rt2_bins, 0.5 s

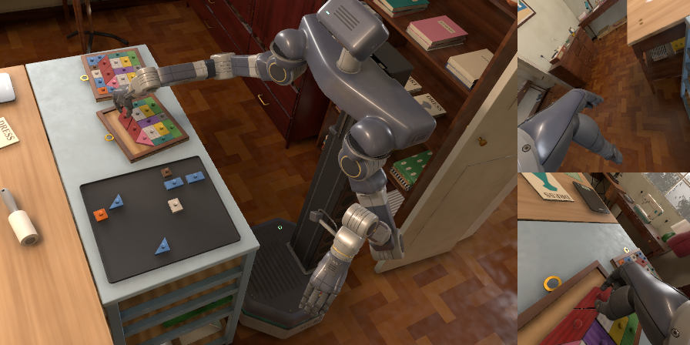R 539 -500 65, 0 0 -100, 48 -88 0, 10, tips 15 29 124, 15 65 126, 7 43 70, -10 40 63, -22 40 56. L 309 419 170, 0 0 -100, -87 -50 0, 96, tips 15 12 123, 21 -106 124, 4 -106 125, -13 -107 122, -28 -104 102. Base. Camera 848 786 1296, -39 -52 -75, -88 46 14

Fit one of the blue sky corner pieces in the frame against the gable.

0 156 200 137 128 127 195 229 128 128 128 128 128 128 127 128 130 128 128 129 128 128 129 128 128 128 128 128 128 0 128 128 128 128 128 128 128 128 128 128 128 128 128 128 128 128 128 128
